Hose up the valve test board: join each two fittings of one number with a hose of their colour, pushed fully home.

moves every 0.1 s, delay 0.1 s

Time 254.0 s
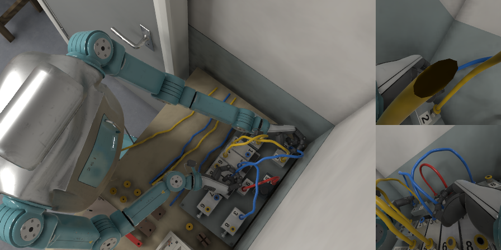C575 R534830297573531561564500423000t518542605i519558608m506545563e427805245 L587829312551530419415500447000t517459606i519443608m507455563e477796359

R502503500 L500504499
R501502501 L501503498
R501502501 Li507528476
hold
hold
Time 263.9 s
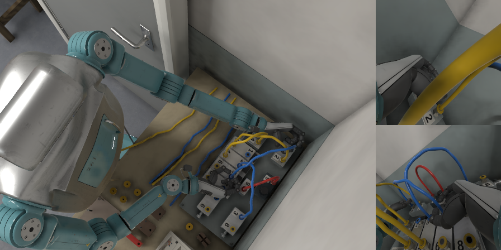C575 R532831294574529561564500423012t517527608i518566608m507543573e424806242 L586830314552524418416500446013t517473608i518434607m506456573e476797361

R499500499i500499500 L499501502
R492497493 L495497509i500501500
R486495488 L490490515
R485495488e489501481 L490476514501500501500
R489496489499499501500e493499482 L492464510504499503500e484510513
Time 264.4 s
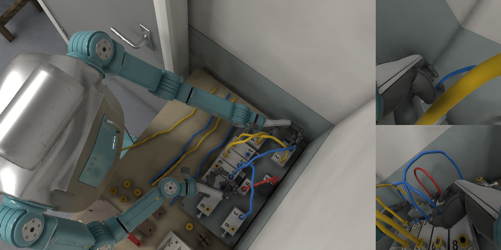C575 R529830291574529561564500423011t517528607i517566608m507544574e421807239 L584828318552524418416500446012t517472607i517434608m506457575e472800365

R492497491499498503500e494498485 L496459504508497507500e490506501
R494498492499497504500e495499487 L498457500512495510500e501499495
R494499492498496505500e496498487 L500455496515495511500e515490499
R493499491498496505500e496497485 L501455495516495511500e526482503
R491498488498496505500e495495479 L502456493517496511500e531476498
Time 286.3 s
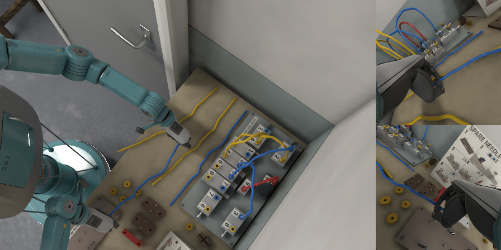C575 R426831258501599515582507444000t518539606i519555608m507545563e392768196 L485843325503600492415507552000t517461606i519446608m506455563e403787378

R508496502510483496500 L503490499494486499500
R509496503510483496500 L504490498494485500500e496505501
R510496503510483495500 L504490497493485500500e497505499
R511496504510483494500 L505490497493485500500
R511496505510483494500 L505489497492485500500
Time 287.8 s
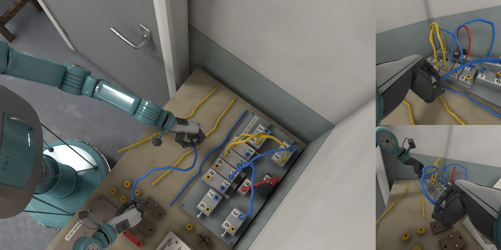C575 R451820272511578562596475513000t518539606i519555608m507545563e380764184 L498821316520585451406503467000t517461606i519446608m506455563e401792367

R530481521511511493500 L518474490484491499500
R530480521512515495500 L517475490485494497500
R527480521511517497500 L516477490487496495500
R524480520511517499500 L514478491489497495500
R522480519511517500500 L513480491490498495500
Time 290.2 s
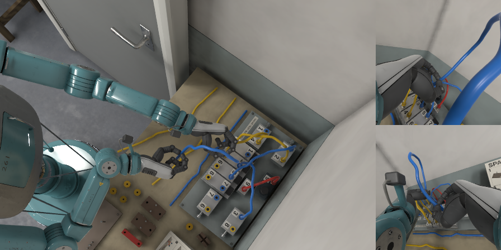C575 R489783304568543559566500425000t518539606i519555608m507545563e400787238 L522784301544540419411508456000t517461606i519446608m506455563e413774357

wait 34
B503500500
B511500502
B524500504
B537500506
B548500507
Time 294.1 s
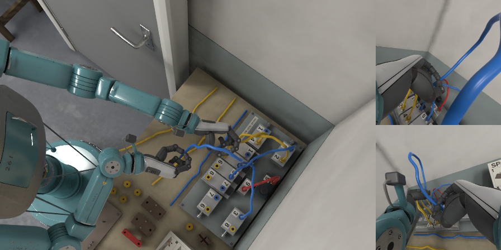C575 R493782305568543560566500425000t518539606i519555608m507545563e406787239 L526783302544539420411508455000t517461606i519446608m506455563e417774358

B555501508
B560501509
B562501510
B560500510
B556500509
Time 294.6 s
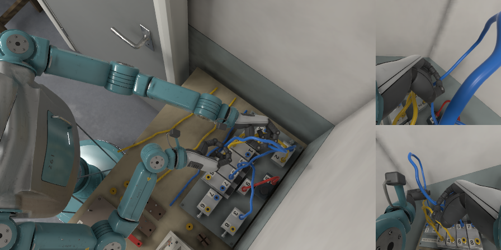C575 R528783310565543562569500428000t518539606i519555608m507545563e445787241 L561784309547540421413508452000t517461606i519446608m506455563e452774361

B549500508
B540501506
B528501504
B515500502
hold
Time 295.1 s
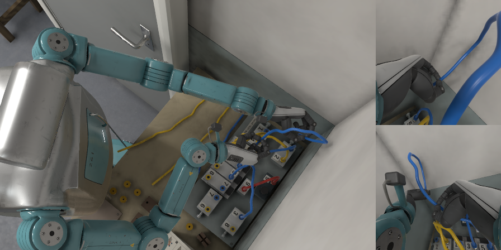C575 R550783315564544564571500429000t518539606i519555608m507545563e465787244 L583785314549540422414508450000t517461606i519446608m506455563e470774363

hold
hold
hold
hold
hold
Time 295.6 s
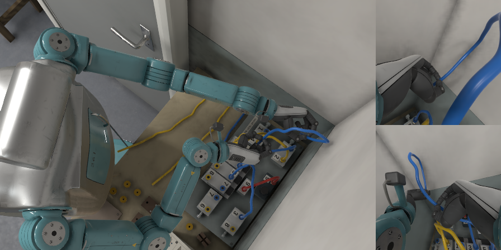C575 R550783315564543564571500429000t518539606i519556608m507545563e466787243 L583784314549540422414508450000t517461606i519446608m506455563e470774363

hold
hold
hold
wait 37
R500507501 L497509508
R501515501501500499500 L494519517499499500500
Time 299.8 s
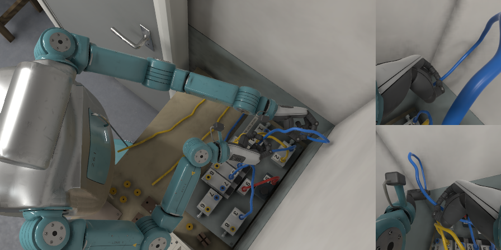C575 R550783314564543564571500429000t518539606i519556608m507545563e466787244 L583784314549540422414508450000t517461606i519446608m506455563e470774363

R501525502 L491529524498498500500
R501532502502499499500 L488535525497497500500
R500540502502499498500e488513499 L484542524496496500500
R500546502503499497500e486513500 L481546520495495500500
R499551502503499497500e485514504 L479547514495495500500
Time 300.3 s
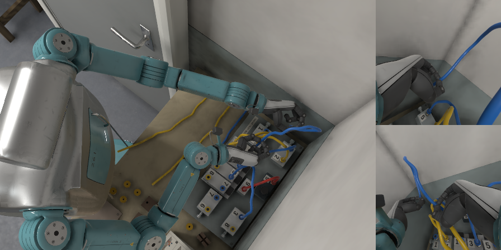C575 R551796315564540565571500430000t518539606i519556608m507545563e461792244 L578800325552537423416506446000t517461606i519446608m506455563e463786369

R499552502503499497500e485513507 L479545508495495500500
R498548502502499498500e487511509 L482540503495496500500
R499541502502500498500e490508510 L486534499497497500500
R499532500501500499500e493505509 L491526498498498500500
R499525499e495503507 L495520498
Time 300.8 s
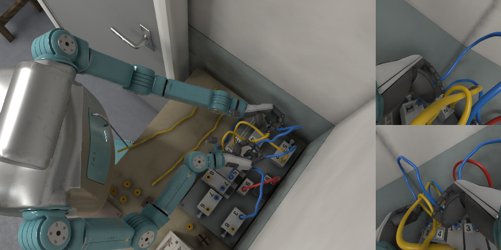C575 R550820317565534568572499431000t518539606i519556608m507545563e455798247 L568821329558530424421501439000t517461606i519446608m506455563e452797367

R499515498 L499511499
hold
hold
L500499500
hold
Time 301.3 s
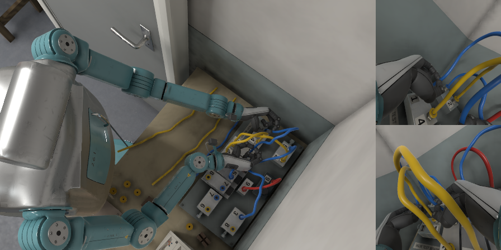C575 R551826317564536568573499432000t518539606i519556608m507545563e454798249 L567827329559530425421500439000t517461606i519446608m506455563e452797365

hold
hold
hold
hold
L500500499
hold
hold
L500500500
hold
hold
hold
hold
hold
hold
L500500500
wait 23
R498504499
R497510498
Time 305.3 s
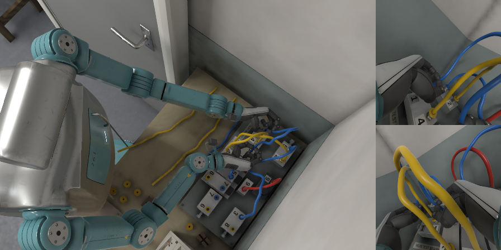C575 R550826317564536568573499432000t518539606i519556608m507545563e454799249 L567827329559530425421500439000t517461606i519446608m506455563e451797365

R496514498
R496512499
hold
hold
hold
R498505498
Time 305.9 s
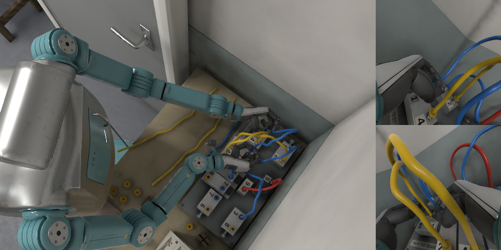C575 R550829317564537568573498432000t518539606i519556608m507545563e454799250 L567827329559530425421500439000t517461606i519446608m506455563e451797365

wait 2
R498506498 L500503500
R497507498 L500506501
R498508499 L500507501
R498509499 L501506501
R498509499 L501505500
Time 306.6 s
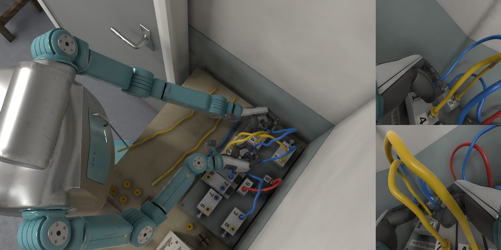C575 R550830317564537568573498432000t518539606i519556608m507545563e454799250 L567828329559530425421500439000t517461606i519446608m506455563e452797365

R499510499 L501505499
L501504498
L502503498
hold
L501502499
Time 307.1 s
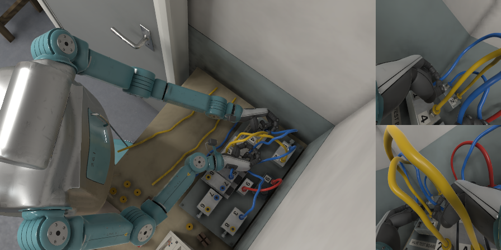C575 R550831317563537568574498432000t518539606i519555608m507545563e454799251 L567830329559530425421500439000t517461606i519446608m506455563e453796364

hold
hold
hold
hold
R496507496 L500502501
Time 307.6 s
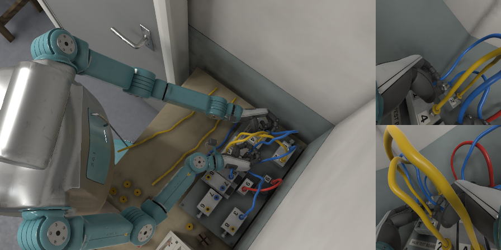C575 R550831317563537568574498432000t518539606i519555608m507545563e454799251 L567831329559530425421500439000t517461606i519446608m506455563e453796364

R495506495504502499500t504526480i506474480 L498502503t505475480i506526479
R493505492504502500500t503523483i505477483 L496501506498500499500t504478484i505523483m500499499
R490504490503502501500t503520487i505480486m500501499 L494500508497500498500t503481487i504520486
R488505487502502501500t502517489i503482488 L492501510497500498500t503483489i504517488
R488506487501502501500t502516490i503484489 L492501510498500498500t502484490i503516489
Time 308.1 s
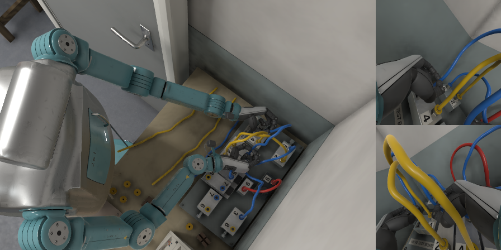C575 R549829316563538568574499432000t518539607i519555609m507545562e453800248 L566830330559526424421500439000t517461607i519446609m506454562e452797366

R490508489t502515491i503485490 L494502508t502485491i503515490m500500501
Rt501514491m500499501 L497503505t502486491i503514490
Rt501514492i502486491 Lt502486492
Li503514491
Rt501513492i502487491 Lt502487492i503513491
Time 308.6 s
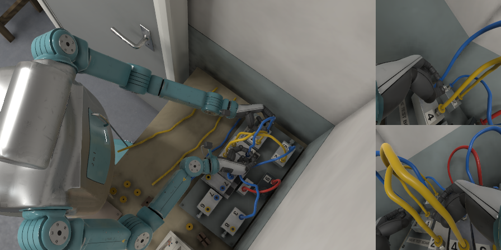C575 R546829314563539567573499432000t518538607i519555610m507545563e451801245 L564830332559524423421501439000t517462607i519446610m506454563e449799369

R498507494 Li503513491
hold
R498508494t502521486i503480485m500500501 L499504502t504479486i505520484m500501501
R498510494t504529476i505473475 L499506503t505471477i507527475
R498513494t505530475i506472474 L499508503t506470475i508528473
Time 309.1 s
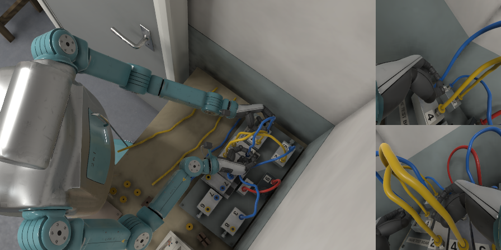C575 R546829314563539567573499432000t518538607i520555610m506545563e451801245 L564830332560524423421501439000t517462607i519446610m506455563e449799369

R498515494 L499510503t506470475
Ri507471473m500500499 Lm500500499
Rt505530474
hold
L500505504
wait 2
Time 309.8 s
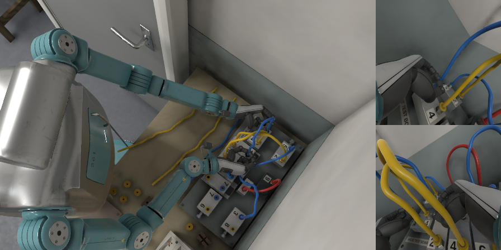C575 R546830314563539567573498432000t518538607i519556610m506545563e451801246 L564831332559523423421501439000t517461607i519446610m507455563e450798369

hold
R497510492
R497509491
R497511491
R498513492 L499505504
